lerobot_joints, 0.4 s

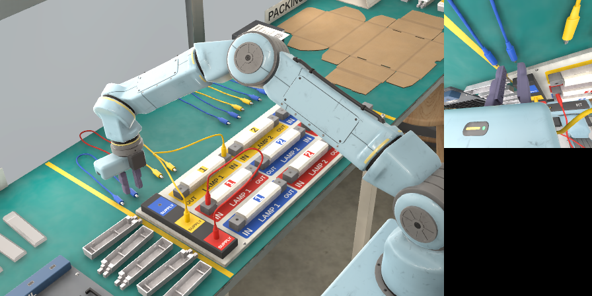R joints 6 66 36 65 -54 78 -161, 681 122 837, -15 4 -99, -22 -98 0, 20. Torso joints 517. Base. Camera -180 798 1750, 53 -59 -61, -77 -64 -4
{"j1.pos": 6.4, "j2.pos": 66.5, "j3.pos": 36.3, "j4.pos": 64.7, "j5.pos": -54.2, "j6.pos": 78.3, "j7.pos": -160.9, "grip.pos": 28, "t1.pos": 517.4, "forward.pos": 0.0, "left.pos": 0.0, "turn_left.pos": 0.0}

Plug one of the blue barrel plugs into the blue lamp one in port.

{"j1.pos": 5.6, "j2.pos": 68.9, "j3.pos": 35.7, "j4.pos": 60.6, "j5.pos": -54.9, "j6.pos": 79.9, "j7.pos": -164.2, "grip.pos": 28, "t1.pos": 517.4, "forward.pos": 0.0, "left.pos": 0.0, "turn_left.pos": 0.0}
